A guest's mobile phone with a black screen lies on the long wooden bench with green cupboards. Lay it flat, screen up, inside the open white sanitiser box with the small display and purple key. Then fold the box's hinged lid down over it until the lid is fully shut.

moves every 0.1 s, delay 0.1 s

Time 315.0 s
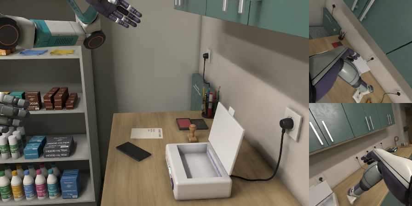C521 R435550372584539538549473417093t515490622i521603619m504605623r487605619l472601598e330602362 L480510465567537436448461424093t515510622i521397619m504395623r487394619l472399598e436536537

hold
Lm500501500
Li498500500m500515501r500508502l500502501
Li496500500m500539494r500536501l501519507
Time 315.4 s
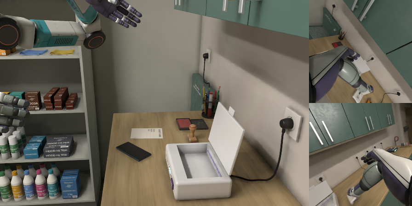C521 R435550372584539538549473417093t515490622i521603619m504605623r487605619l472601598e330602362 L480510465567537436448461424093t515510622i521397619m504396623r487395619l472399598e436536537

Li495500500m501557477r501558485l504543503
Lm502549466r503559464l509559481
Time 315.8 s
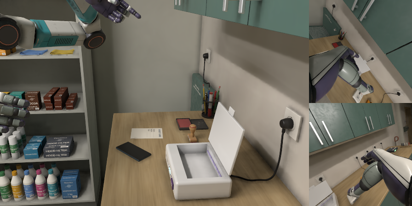C521 R435550372584539538549473417093t515490622i521603619m504605623r487605619l472601598e330602362 L480510465567537436448461424066t515510622i516397619m506461593r490465591l479461586e436536537

Lm501503494r501502490l503506489
Lr501501495l502502495
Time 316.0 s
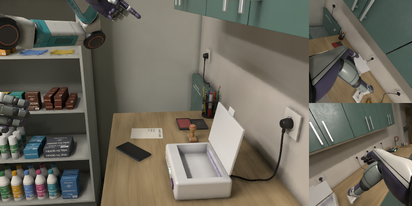C521 R435550372584539538549473417093t515490622i521603619m504605623r487605619l472601598e330602362 L480510465567537436448461424065t515510622i516397619m506463588r491468581l481467574e436536537

L504506504503501501500t500496500i500503501r500501496l501501497
L511515511507501502500t500495500i499504501r500501497
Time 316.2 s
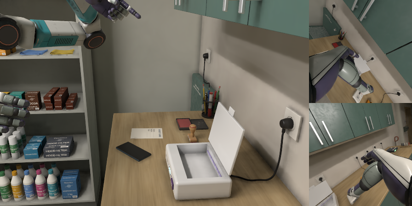C521 R435550372584539538549473417093t515490622i521603619m504605623r487605619l472601598e330602362 L480511465567537436448462424065t515510622i516397619m507464587r491468580l482467573e436536537

L516527517510502504500t500495500i500504501
L519536521513503505500t500495500
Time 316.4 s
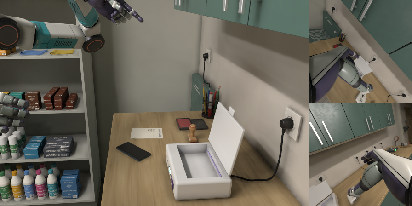C521 R435551372584539538550473417093t515490622i521603619m504605623r487605619l472601598e330602362 L484517469565545438448467421058t515505622i515401620m507464587r491468578l481468571e434543538

L518543521514503505500
R499499500 L516546520514502505500e479531505
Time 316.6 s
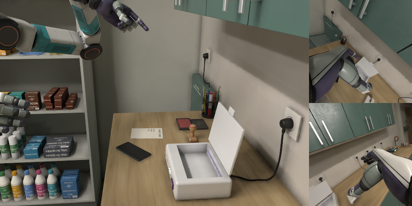C521 R435551372584539538550473417093t515490622i521603619m504605623r487605619l472601598e330602362 L489527474561553442447473420055t515502622i516401620m507464587r491468578l481468571e430551538

L512548519513502505500e475527507
L509549517512502504500e474524506
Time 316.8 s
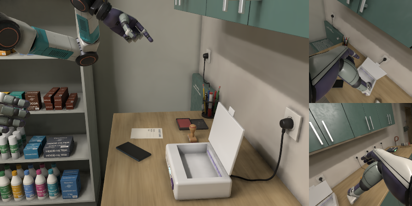C521 R435550372584539538550473417093t515490622i521603619m504605623r487605619l472601598e330602362 L492538478558561446446479418054t515502622i516401620m507464587r491468578l481468571e425557540

L507550516512502504500e473522507
L504551514512502504500t500496500i500499500m500500499r500500499l501500499e473518507
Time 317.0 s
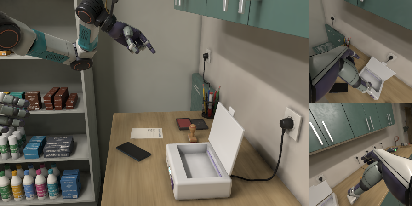C521 R435550372584539538550473417093t515490622i521603619m504605623r487605619l472601598e330602362 L493549482555568451445485418054t515502622i516401620m507464587r491468578l481468571e419562541

L501551513511501504500t500491501i500504501m500501496r500501496l501501497e473514507
L499551512510501504500t500501500i500499500m499500500r500501500l501500500e474511507
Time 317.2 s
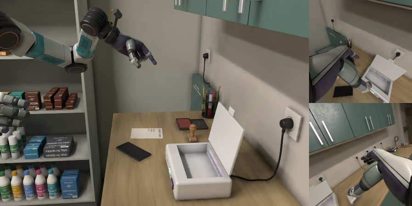C521 R435550372584539538550473417093t515490622i521603619m504605623r487605619l472601598e330602362 L494561485553573457445491417050t515498622i516402620m507464585r491469577l482468570e413566543

L497552511511502504500i500501500r500500501e475508507
L494552510511502504500m500499502e478505506
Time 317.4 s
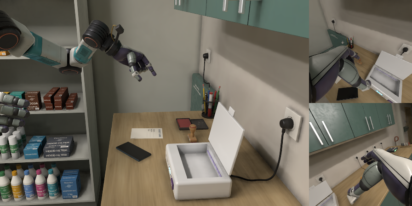C521 R435550372584539538550473417093t515490622i521603619m504605623r487605619l472601598e330602362 L493572488550578462444496418052t515500622i516402620m506464586r491469578l482468570e408567544

L491551509511502504500e480503506
L489551508511502504500i500499500e483501505
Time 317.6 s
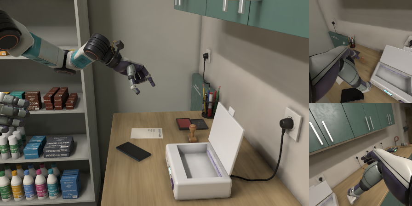C521 R435551372584539538549473417093t515490622i521603619m504605623r487605619l472601598e330602362 L491584490547583468442501418053t515501622i516403620m506464587r491469578l482468570e403568545

L487551507511502504500i500498500e486499505
L485551507512502504500i500499500e490499504
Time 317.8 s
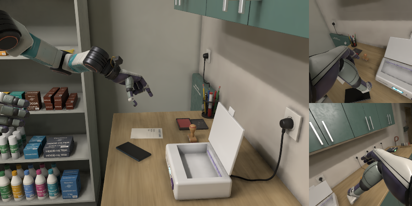C521 R435550372584539538549473417093t515490622i521603619m504605623r487605619l472601598e330602362 L488595492544586475441506420054t515502622i516401620m506463587r491469578l482468570e400568546

L483550507513503505500t500499500i500499500e494500502
L481549506513503505500t500494500i500505501m500501499r500500498l501500499e498500500
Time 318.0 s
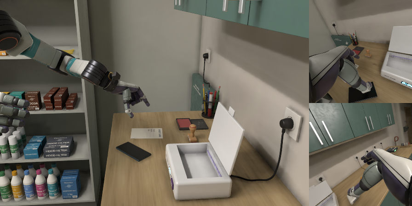C521 R435551372584539538549473417093t515490622i521603619m504605623r487605619l472601598e330602362 L485607493540590483439512422054t515501622i516401620m506463587r491469578l482468570e399568547

L480548505514502506500t499500500i500501500m500501500r500500499l500499500e503501499
L480546505515503506500t500499500e507503496
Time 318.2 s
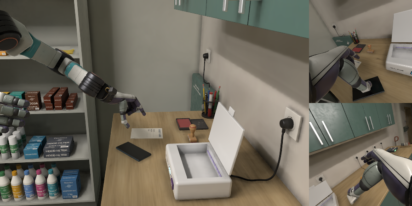C521 R435550372584539538549473417093t515490622i521603619m504605623r487605619l472601598e330602362 L480618495536593492437518425050t515499622i516404621m506464586r492469577l482468570e399568547

L484539504514503505500t500496501i500504501m500500499r500501499l501500500e508505494
L489528502511502504500t501490500i500509502m500502496r500501496l502501496e508506494
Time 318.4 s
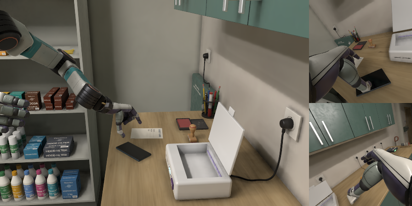C521 R435550372584539538549473417093t515490622i521603619m504605623r487605619l472601598e330602362 L476627496533594501434524428050t515498622i516404621m506464586r492469577l482467570e401569546

L494515501507501503500t501490500i500510502m500502496
L498506500t500507499i500496499m500499502r500499502l500500502
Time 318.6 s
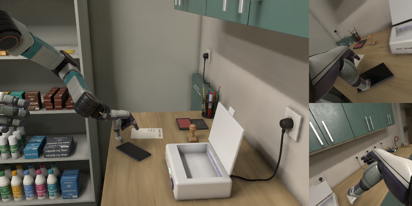C521 R435551372584539538549473417093t515490622i521603619m504605623r487605619l472601598e330602362 L475631497531595507433526430038t516491622i516411622m506466583r492469575l483468567e402570544

Lr500499503
Ll500499502
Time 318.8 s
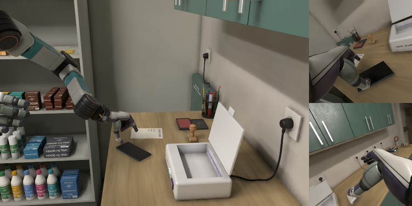C521 R435550372584539538549473417093t515490622i521603619m504605623r487605619l472601598e330602362 L475631497530595507433527431048t515498622i516406621m506464586r492469577l482468569e402571544

Ll500499501
L502503501499500503500
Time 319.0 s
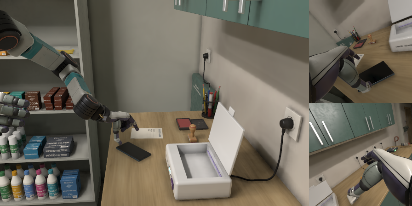C521 R435550372584539538549473417093t515490622i521603619m504605623r487605619l472601598e330602362 L475631497530595507433526431053t515501622i516404621m506464587r492468578l482468570e402571544

L506508501498500507500l500500501
L509513501497500511500
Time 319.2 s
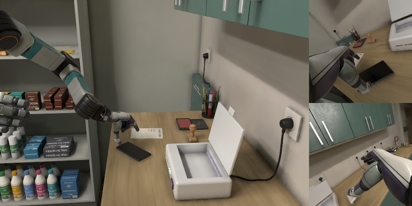C521 R435550372584539538549473417093t515490622i521603619m504605623r487605619l472601598e330602362 L476633497526597506432522430053t515502622i516404621m506464587r492468578l482468570e403571544

L510517501497500514500
L508518501496500514500
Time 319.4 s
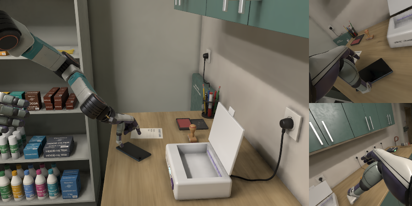C521 R435551372584539538549473417093t515490622i521603619m504605623r487605619l472601598e330602362 L478637497515599504430513430053t515502622i516404621m506464587r492468578l482468570e406571543

L505518501496501514500e513499495
L503517501497501511500e511499496
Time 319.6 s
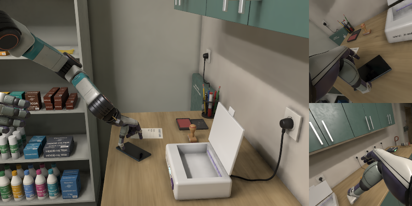C521 R435550373584539538550473418093t515490622i521603619m504605623r487605619l472601598e330602362 L478641497505600500429504430053t515502622i516404621m506464587r492468578l482468570e408571542

R500500499 L503515500498500507500
L501513499
